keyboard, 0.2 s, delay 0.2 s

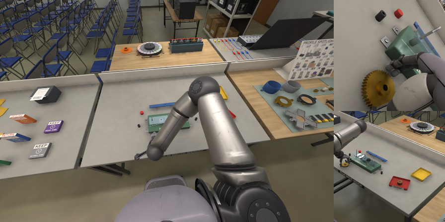R -73 635 217, 0 100 0, -14 0 99, 68, tips 13 -1 105, 20 79 105, 5 80 105, -8 33 55. Base. Head -8 55. Camera 1451, 0 82 57, 100 0 0

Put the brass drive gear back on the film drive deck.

> x9 thumb 0 4 0 index 0 -5 0 middle 0 -5 0
